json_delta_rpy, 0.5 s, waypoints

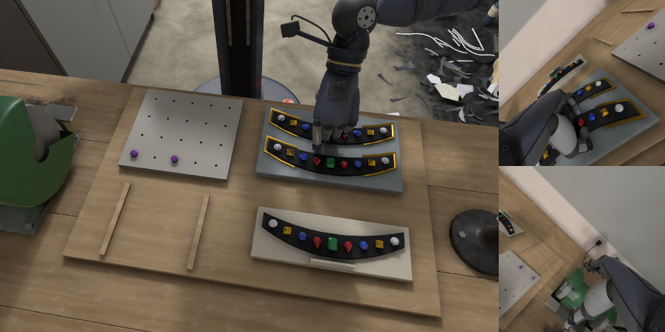R 451 -292 343, 0 0 -100, 100 0 0, 96, tips 15 -12 123, 21 106 124, 4 106 125, -13 107 122, -28 104 102. L 475 167 27, -1 0 -100, -98 21 1, 15, tips 18 -26 106, 18 -67 107, 7 -45 63, -10 -43 57, -22 -42 52. Camera 863 32 585, -50 0 -87, 0 100 0

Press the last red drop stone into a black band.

{"right": {"position": {"x": 0.2, "y": -0.1, "z": -0.3}}, "left": {"position": {"x": -1.4, "y": 4.8, "z": 39.3}, "grip": 0.20, "thumb": {"thumb_x": -1.0, "thumb_y": 4.0, "thumb_z": -0.1}, "index": {"index_x": -1.5, "index_y": -5.6, "index_z": -0.1}, "middle": {"middle_x": 0.0, "middle_y": 1.0, "middle_z": 9.2}, "ring": {"ring_x": 0.0, "ring_y": 3.3, "ring_z": 4.7}, "little": {"little_x": 0.9, "little_y": 2.3, "little_z": 3.4}}}
